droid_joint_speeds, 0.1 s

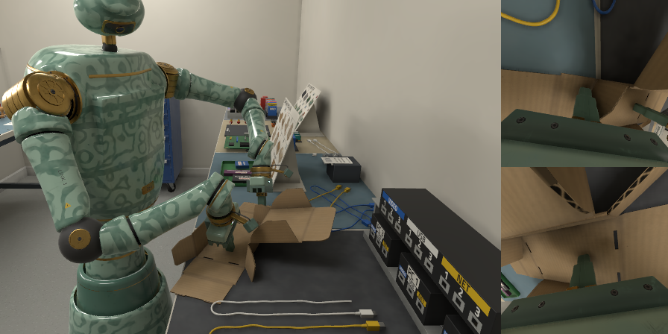R joints 36 20 -44 101 85 -108 83, 431 -52 818, 0 39 -92, 2 -92 -39, 0. L joints 79 46 -102 105 84 -52 81, 463 136 823, 17 -39 -91, 2 -92 39, 0. Torso joints 326. Base. Camera 748 -819 1340, -31 89 -34, 94 33 2

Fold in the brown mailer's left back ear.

[0.00, 0.00, 0.00, 0.00, 0.00, 0.00, 0.00, 1.00, 0.04, -0.59, -0.02, -0.08, -0.23, -0.49, 0.79, 1.00, 0.000, 0.000, 0.000, 0.00]
